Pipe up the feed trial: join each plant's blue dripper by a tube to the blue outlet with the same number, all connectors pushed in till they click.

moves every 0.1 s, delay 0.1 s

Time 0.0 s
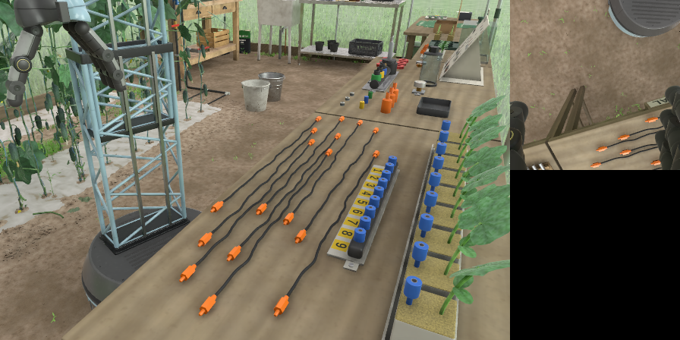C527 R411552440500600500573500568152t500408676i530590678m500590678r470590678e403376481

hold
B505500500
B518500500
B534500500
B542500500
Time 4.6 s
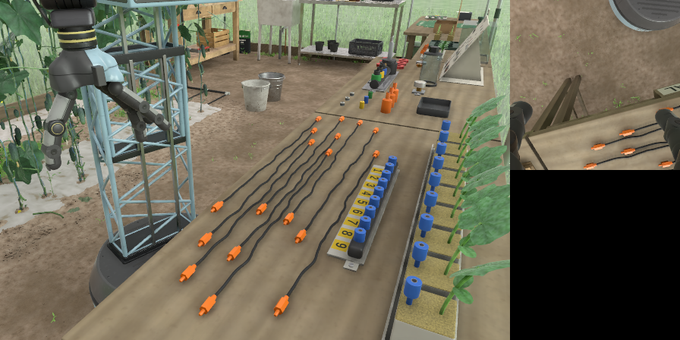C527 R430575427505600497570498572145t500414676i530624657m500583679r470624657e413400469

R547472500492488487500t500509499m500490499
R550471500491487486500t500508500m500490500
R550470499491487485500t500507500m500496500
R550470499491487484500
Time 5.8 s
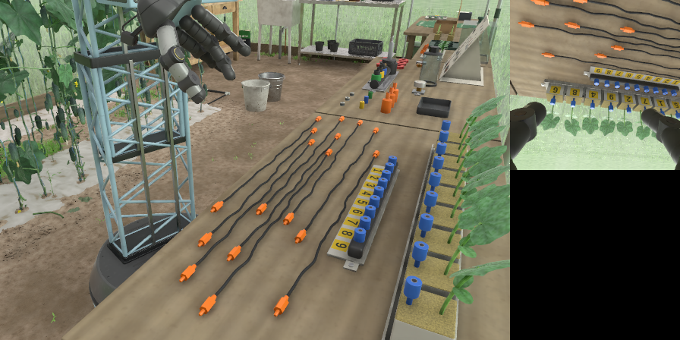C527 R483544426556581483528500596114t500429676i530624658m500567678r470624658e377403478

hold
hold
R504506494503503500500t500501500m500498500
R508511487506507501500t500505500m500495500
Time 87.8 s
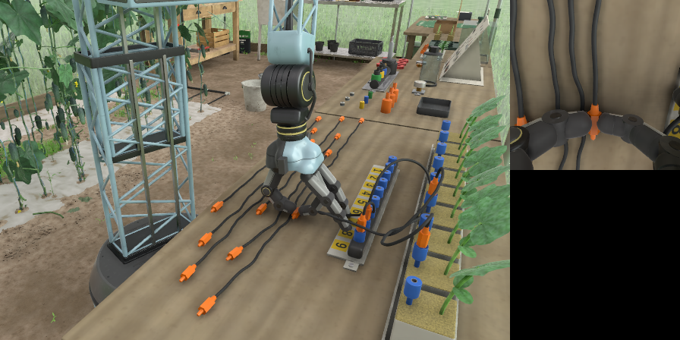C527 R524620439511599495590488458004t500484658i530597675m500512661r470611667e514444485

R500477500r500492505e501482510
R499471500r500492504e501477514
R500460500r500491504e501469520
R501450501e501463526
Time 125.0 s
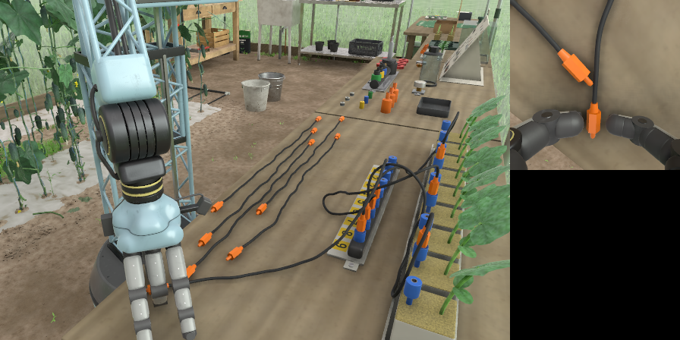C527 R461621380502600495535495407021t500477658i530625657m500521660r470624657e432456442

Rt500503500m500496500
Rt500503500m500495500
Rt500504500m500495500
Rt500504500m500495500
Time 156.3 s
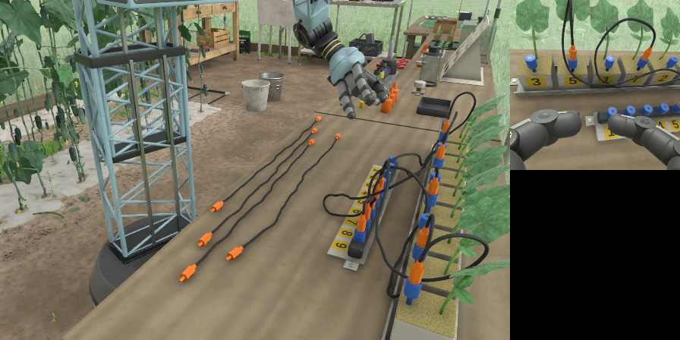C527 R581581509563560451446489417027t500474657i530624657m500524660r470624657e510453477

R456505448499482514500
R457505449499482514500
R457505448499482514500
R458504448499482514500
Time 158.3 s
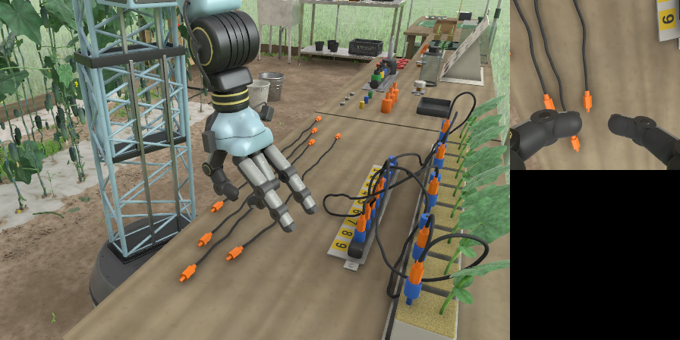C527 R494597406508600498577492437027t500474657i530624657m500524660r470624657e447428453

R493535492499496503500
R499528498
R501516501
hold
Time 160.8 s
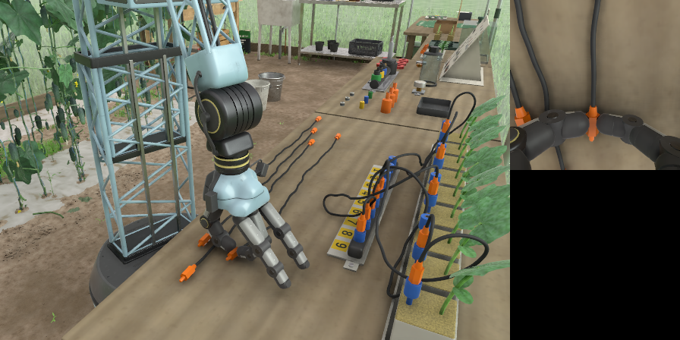C527 R493622405504600497581495441006t500482658i530623658m500512660r470623658e457450448

R500496500t500504498i500495504m500494496r500498502
R500493500t500505498m500493496r500497502
R500489500i500497503m500492496r500496503
R500484500t500506497i500497502m500491495r500499501
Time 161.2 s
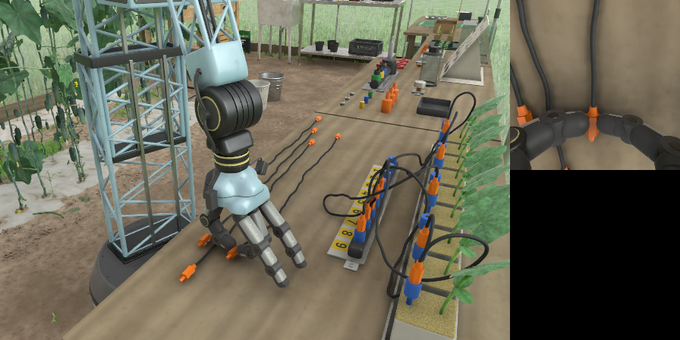C527 R493620405504600496581495441006t500482658i530617663m500512660r470620661e457448448

R500477500
R500470500t500507497i500497502m500489494r500505496
R500459500
R501449500t500508496i500498502m500488493
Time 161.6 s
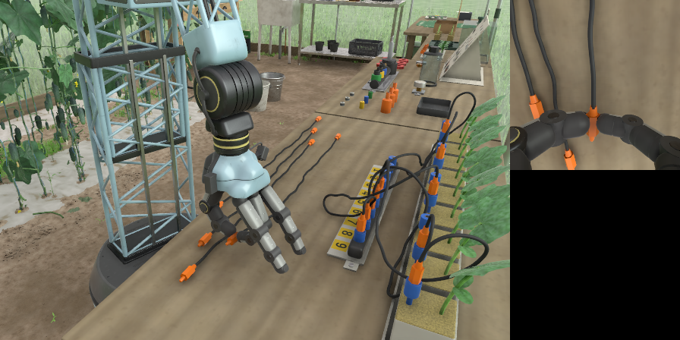C527 R493611405504600496581495441006t500482658i530614665m500512660r470617663e455440450

R505439500500502499500m500487493r500498501e482455515
R512436499499505496500i500498501m500486492r500497502e482454518
R525443497497511492500t500509495i500498501m500485491r500496503e492460520
R541456496495516489500i500498501r500495503e505470519
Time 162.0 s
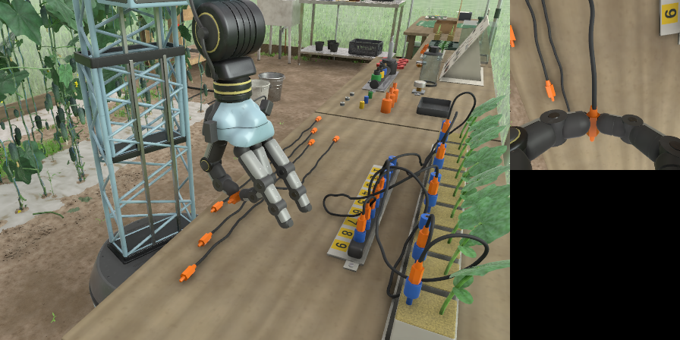C527 R495588405506600495578492439005t500483658i530612667m500512660r470615664e449422457

R552475496494521486500t500510495i500498501m500484490
R556489496493523484500m500483490r500496502
R554497495493523482500
R552498495493522481500t500511494i500498501m500482489r500498502
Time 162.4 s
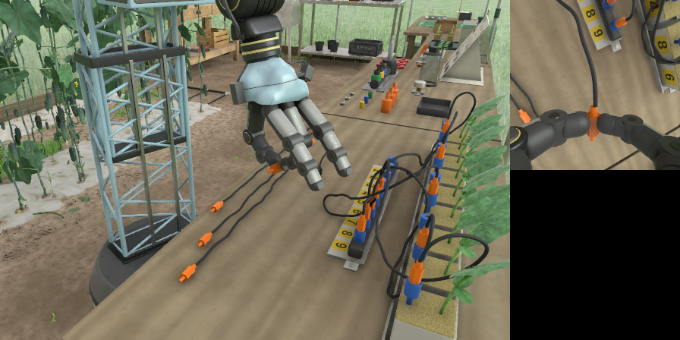C527 R515575403522596483555473421005t500483658i530609668m500512661r470610668e456413463

R548499496493522480500m500481488r500498502
R546499496494522479500
R544499496495521478500t500512493i500498502m500480487r500497501
R541500496495520477500
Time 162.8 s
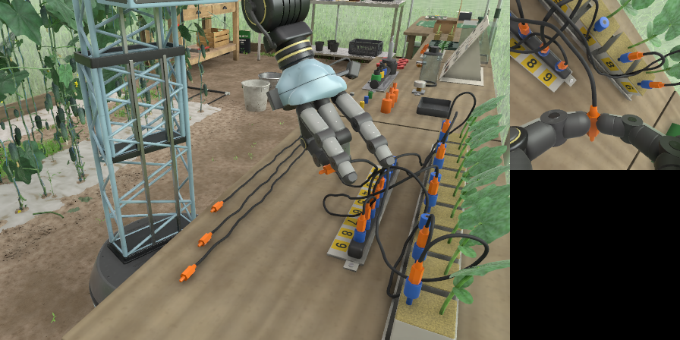C527 R537574401539585465518456412005t500483658i530608669m500512661r470608670e467416466

R538501497496519476500t500513492i500497502m500478485r500498501
R537501498496518475500
R534501497497516474500t500514492i500498501m500477485r500498501
R531501497497515473500
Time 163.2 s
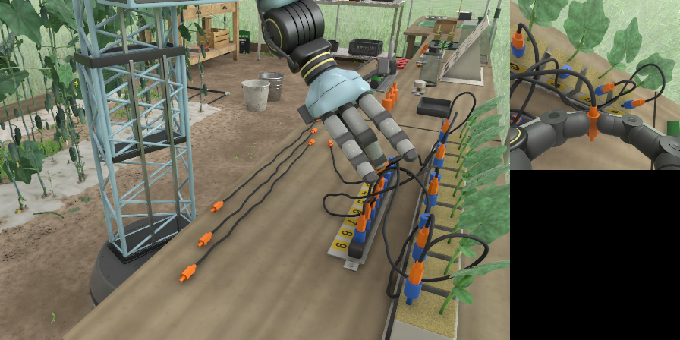C527 R553573400552568448478452415005t500483658i530605671m500511661r470605671e470424462

R526501497497513472500t500515491i500498501m500476483r500498501e486548474
R524502498498511471500
R522502498498509470500t500515490i500497501m500475482r500498501
R519503498498507469500
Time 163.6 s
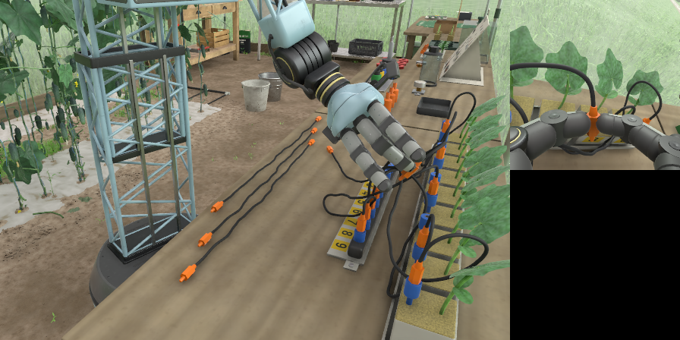C527 R566573399562545436446465423005t500483658i530603672m500511661r470603672e465442453

R516505499499505469500t500516490i500498501m500474481r500497502
R514508499499504470500t500517489m500473480
R510519499498503477500i500498501m500472479r500497502
R506530500498501485500
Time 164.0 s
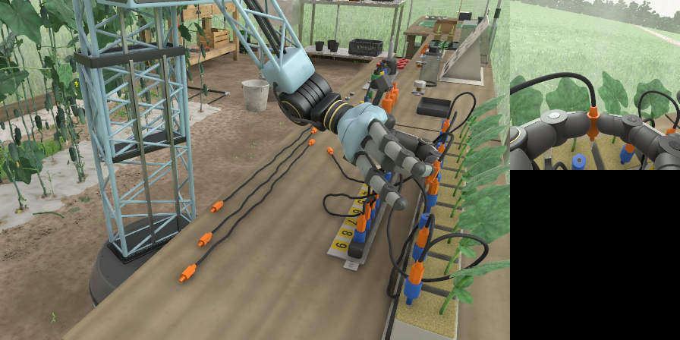C527 R573573398569517430430491429005t500483658i530601673m500511661r470601673e459468445

R502530500t500518488i500498501m500471478r500498501
R500524500499500497500t500519488i500498501m500470478r500498501
R500514501
Rt500520487i500497502m500468476r500498501
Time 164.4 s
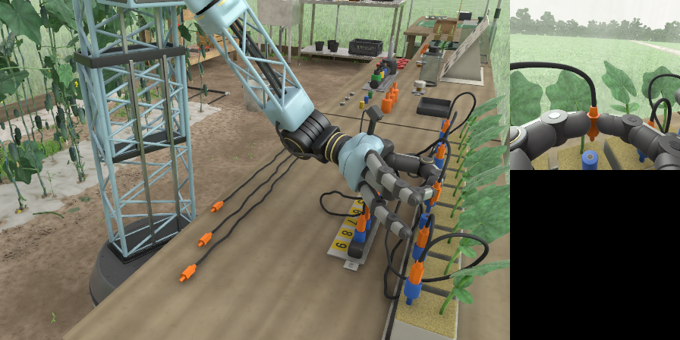C527 R575583397570506429428500430005t500483658i530599674m500512661r470598675e459485444

hold
Rt500521486m500467475r500498501
hold
hold
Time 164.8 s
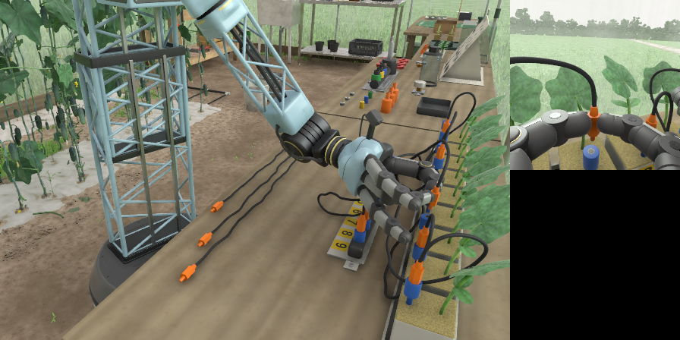C527 R575584397570507429428501430004t500484658i530596676m500512661r470597676e459486445

hold
R500506501
R500509502
R500510502
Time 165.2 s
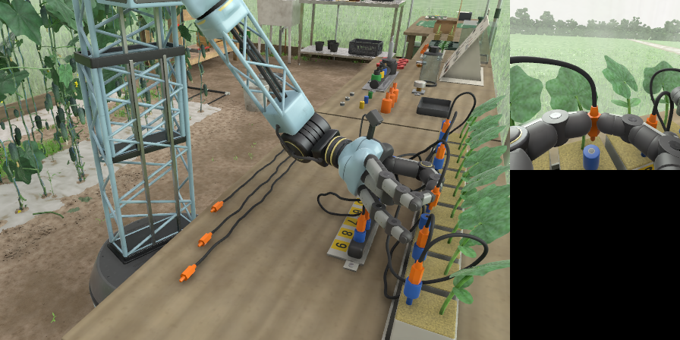C527 R575585397570507429428501430004t500484658i530596676m500512661r470596676e460486445

R500509501
R500509500
R499510500
R499512500
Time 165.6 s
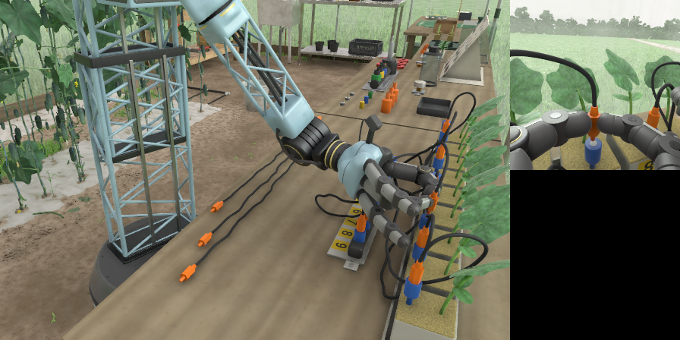C527 R575587398569508428428501430004t500484658i530596676m500512661r470596676e460488445

R500513499
R500515499
R500518500
R500521499
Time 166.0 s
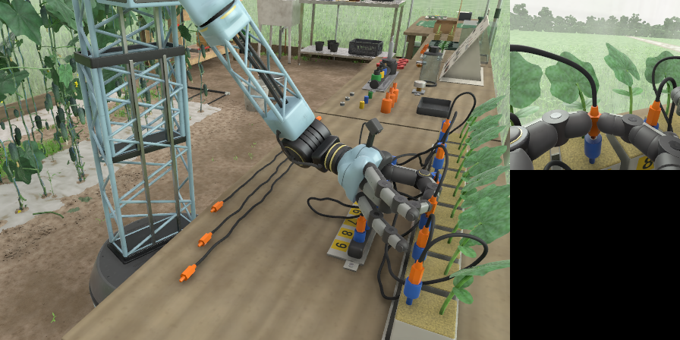C527 R575590398569509428428500431004t500484659i530596676m500512662r470596676e461489445

R500524499
R499524499
hold
hold
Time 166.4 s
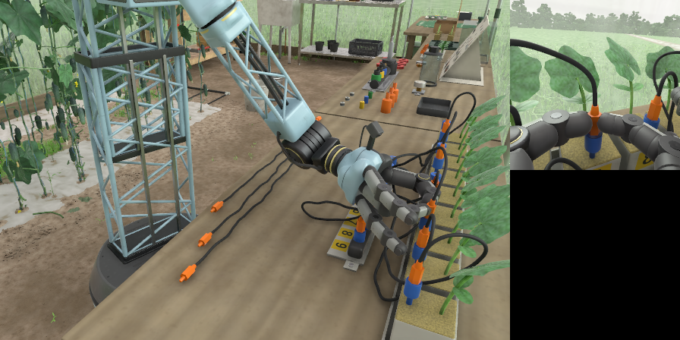C527 R575591398568511428427499431004t500485659i530596676m500512662r470596676e462490445

hold
hold
hold
hold
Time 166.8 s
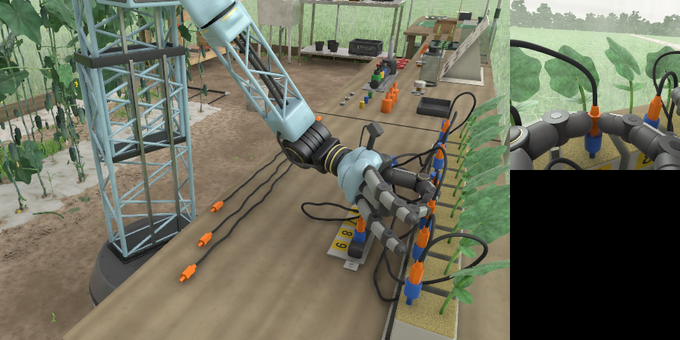C527 R575591398568511428427499431004t500485659i530596676m500512662r470596676e462490445

hold
R500512499i500499500m500466474r500499500
R500505500t500516489i500505498m500472480r500504498
R500503500t500503496i500517491m500491491r500517491
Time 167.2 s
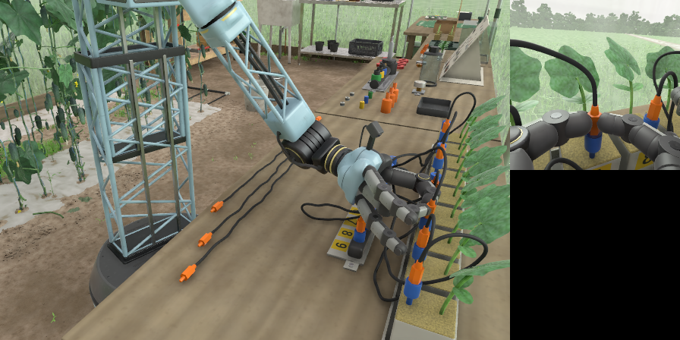C527 R575591398568511428427499431004t500485659i530595676m500512662r470595676e461490445

Rt500492499i500521487m500508497r500522486
Rt500489500i500517489m500512498r500523484
R498503500t500488501i500514489m500513500r500518485
R491499507497499497500t500490501i500510492m500507501r500514487
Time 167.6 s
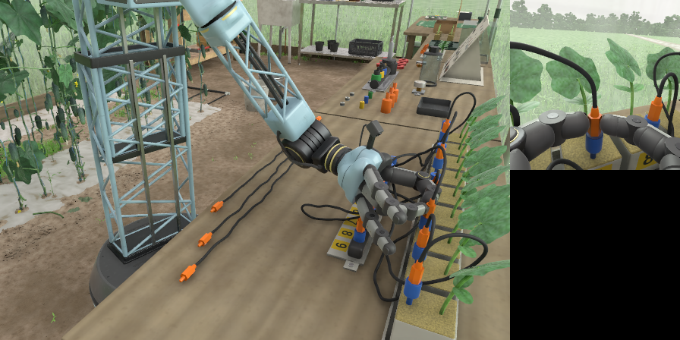C527 R575591399569510428428499431015t500480657i530615665m500518659r470616664e461490445

R482493518498499498500t500492500m500502500r500509491
R472487529504499503500i500504496m500499500r500506494
R465483537510499509500t500497500i500502498r500501500
R463480539514500513500t500499500r500497503e470442495
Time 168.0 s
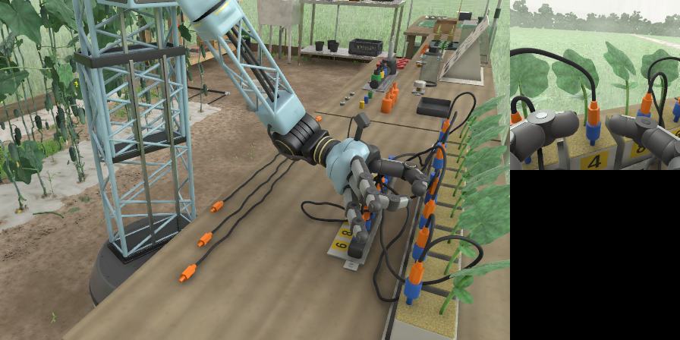C527 R569588405569513429428500430031t500470657i530624658m500525660r470629653e457484444

R464483539516500515500t500501500i500503497r500495505e472441499
R468486543518501516500t500504500e478443503
R473489552520503516500
R482495562521507515500
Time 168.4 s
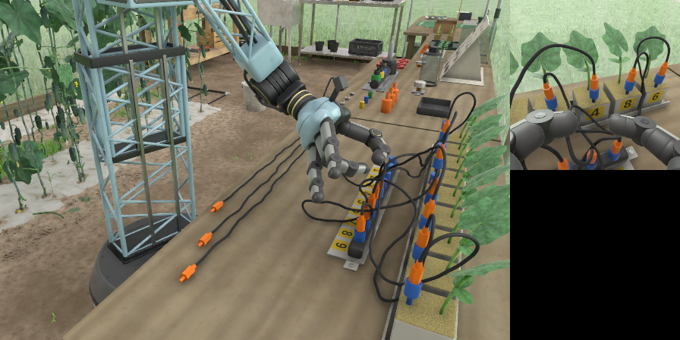C527 R554582421563542434427500431030t500471657i530623659m500524660r470626656e446460443

R494502567521510513500
R502508568521513511500
R504510568520514510500
R505509568520514510500
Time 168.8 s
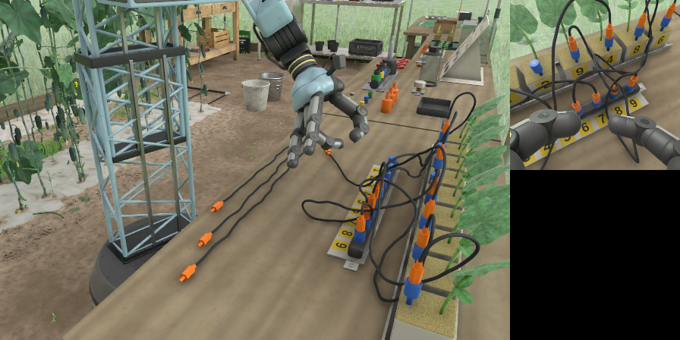C527 R549582448545569443418506442027t500473657i530622659m500524660r470625657e456445449

R505509568520514510500e536496514
R505510568520515510500e533501512
R505511567520514510500e532508511
R506510567520514510500e529512509
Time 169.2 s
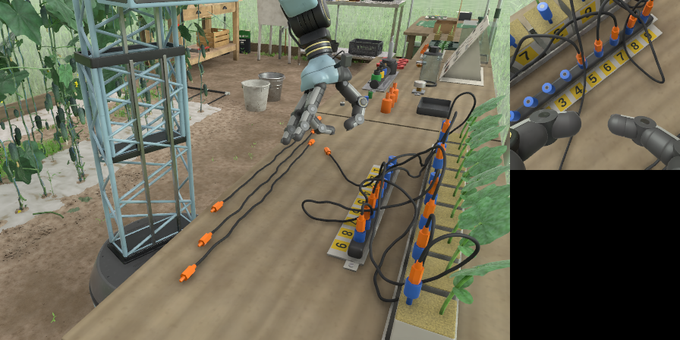C527 R550587475525587457408508463027t500473657i530622659m500524660r470625657e470444454

R506510567520514510500e531510512
R505511567520514510500
R505513566520514509500
R504519559518512508500
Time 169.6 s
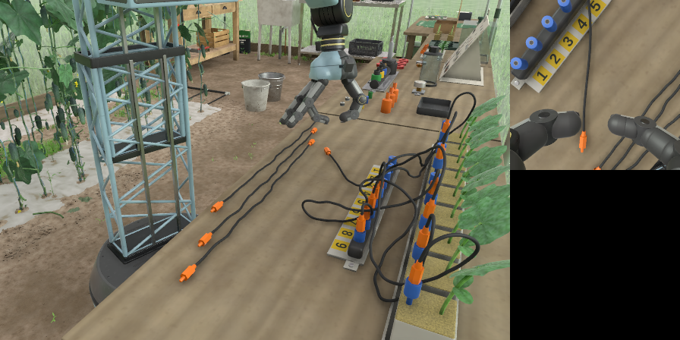C527 R552591503506598479401502484027t500473657i530622659m500524660r470625657e483448459

R502529544514509506500
R502534528509506504500
R501532513e506532498
R500523504e502522498
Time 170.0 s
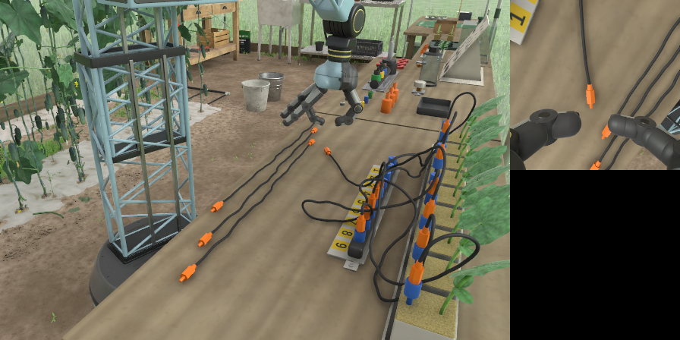C527 R552602522495600497400495498027t500473657i530622659m500524660r470625657e491462460

R499512500e501510499
hold
hold
hold
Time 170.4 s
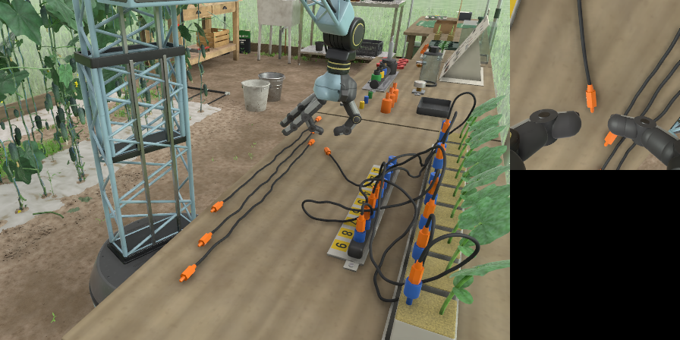C527 R552608523495600499400495498027t500473657i530622659m500524660r470625657e492468460

R500505499500498503500
R501512498500496506500
R501517498500494508500
R501519498500493509500
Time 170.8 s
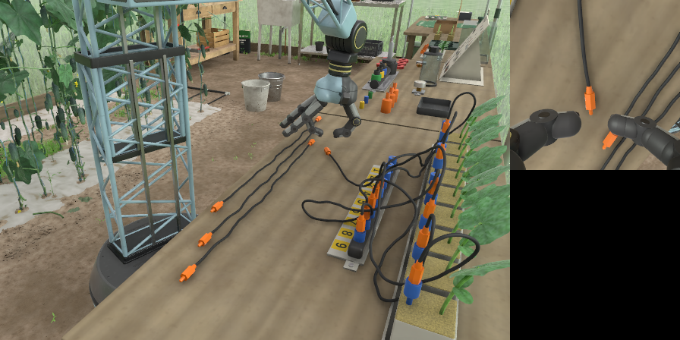C527 R552610523491600498401490496027t500473657i530622659m500524660r470625657e494470461

R500518498500494508500
R500517499500496505500
R500513499
R500510499500499501500i500502498m500498500
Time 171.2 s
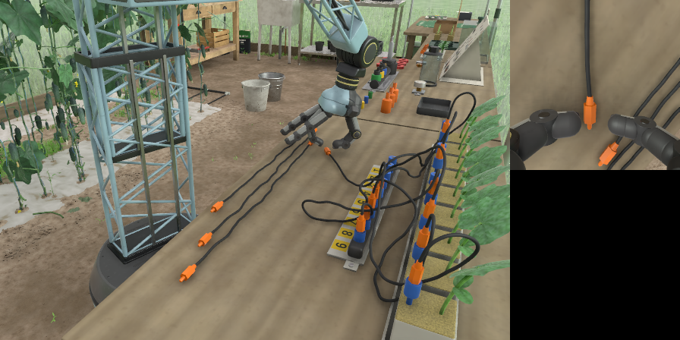C527 R552618522480598497403480488027t500473657i530622659m500524660r470625657e500477464

R500508500t500504500m500495500
R500506500
R500503500t500504500m500495500
Rt500504500m500495500
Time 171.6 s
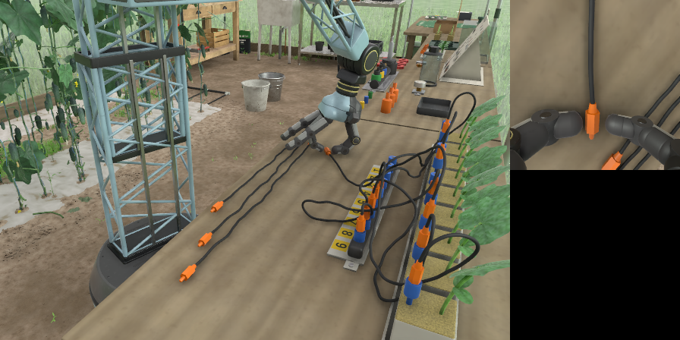C527 R553622522479598497403479487021t500475657i530621660m500520660r470625657e501479465

Rm500495500
Rt500504500m500495500
Rt500504500m500495500
Rt500504500m500495500
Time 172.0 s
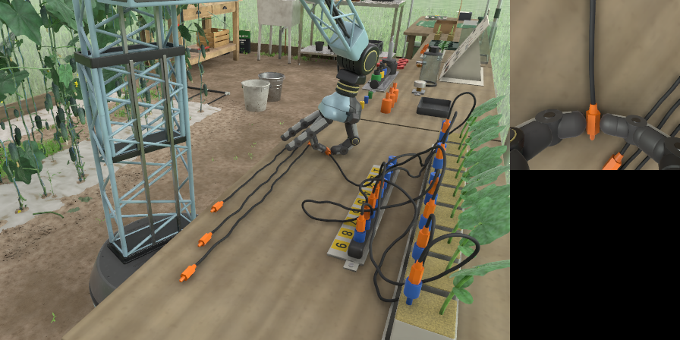C527 R553622522479598497403479487012t500479658i530621660m500515660r470625657e501479465

Rt500499500m500499500
Rt500502498i500502498m500495497r500497502
Rt500503498i500501499m500494496r500495504
R500499500i500500499m500494497r500495504
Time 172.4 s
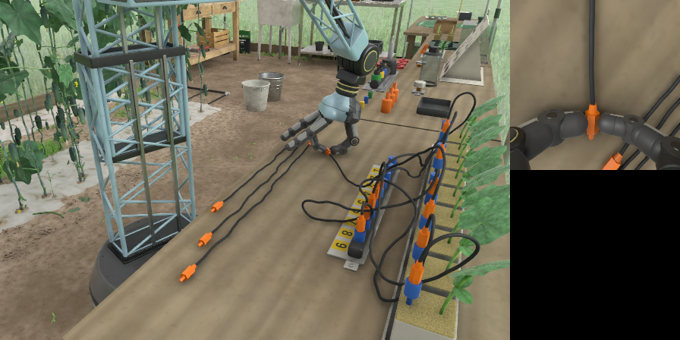C527 R552622522479598497403479487009t500480658i530621660m500513660r470624657e501479465

R500498500i500501499
R500496500t500503499i500501499r500497503
R500494500t500504499m500494498r500497503
R500489500t500505498i500502498m500494497r500496503
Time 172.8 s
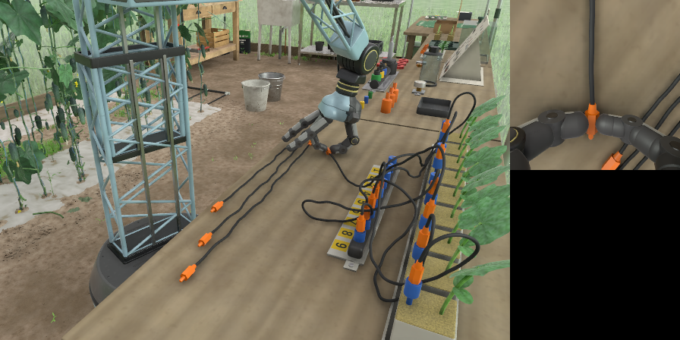C527 R552621522479598497403479487006t500481657i530617663m500511659r470619661e501479465

R500484500t500506498m500492497
R500478500t500506497i500502498m500491495r500497502
R500472500e494482497
R501460498499500500500t500507496i500503497m500489494r500498502e491473496
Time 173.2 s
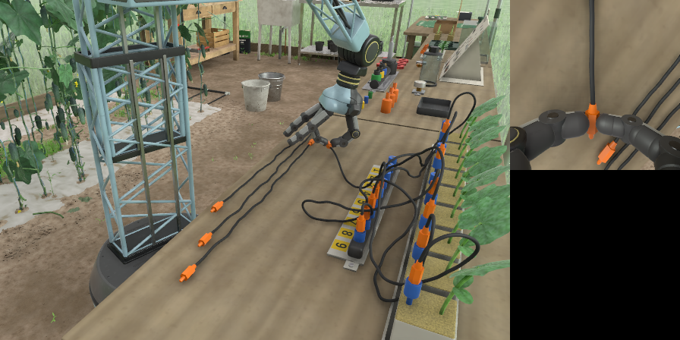C527 R552615522479598497403479487006t500482658i530615665m500511660r470615664e500474465

R501452495497499499500e492464499
R504447487491496497500t500508496i500504497m500488493r500498502e497452506
R507453479485493496500
R511469472479491494500t500509495i500504497m500486492r500499500
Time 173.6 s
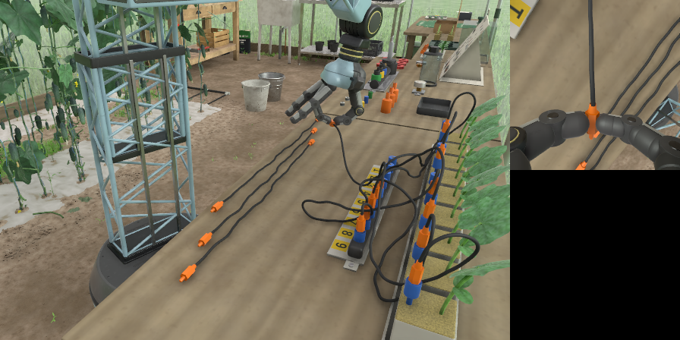C527 R553596519482598491403481486006t500482658i530613667m500511660r470613666e496459464

R512487467475489493500r500501499
R512497465474489492500t500510495m500485491r500499500e524483526
R512499464474489491500i500499500m500484491r500497502e522492522
R511500463474489489500
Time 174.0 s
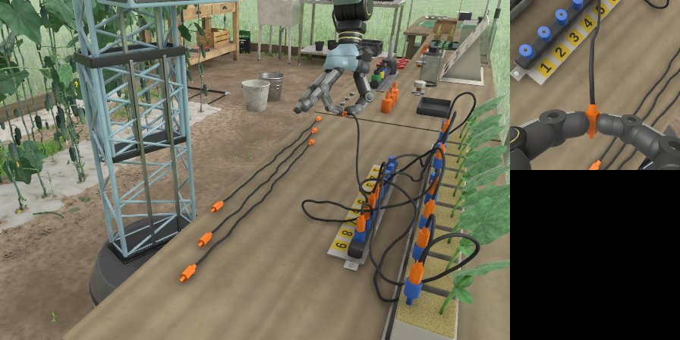C527 R558588505495591459404485477005t500482658i530617664m500511660r470613667e503445474

R512499463474488488500t500511494i500499500m500483490r500497502
R512500463475488487500i500502498m500482489r500497502
R512500463475488487500t500512493i500504497m500481488
R511501462475488486500e517525508
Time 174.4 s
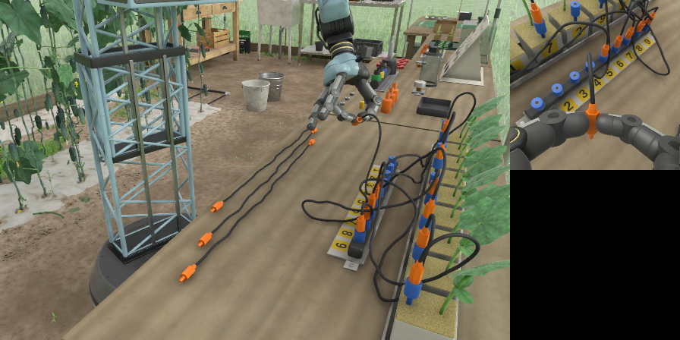C527 R564587489518571431406491466005t500482658i530610669m500511660r470609669e511445481

R512501462476489485500t500513492i500504497m500480487r500498501e515530505
R511502462477489484500
R511502461477488483500t500514492m500479486r500498501
R511509462478488483500
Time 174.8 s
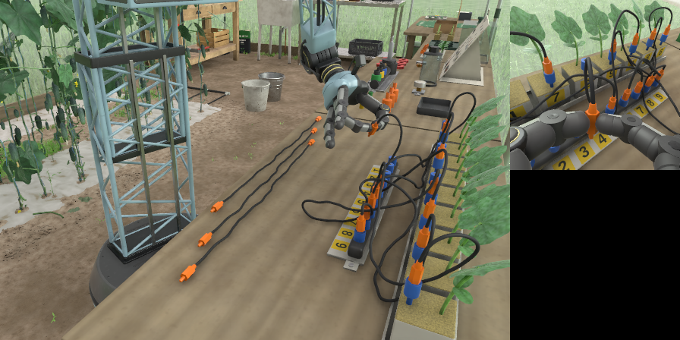C527 R570586473541540418411496454005t500482658i530610669m500511660r470606671e517455484

R510518465480489485500t500515491i500503498m500478485r500498501
R507528477486493489500
R503533489492496494500i500502498m500476484r500497501
R500530497
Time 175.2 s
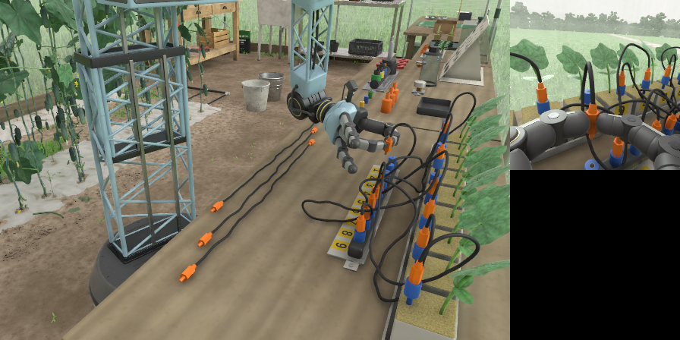C527 R575591460558508419419500442005t500482658i530611668m500511660r470604671e521475485

R499524499t500516490m500475483r500498501
R499514499i500495503m500474482r500498501
R499506500500500500500t500517489i500493505m500474481
Ri500492505r500498501
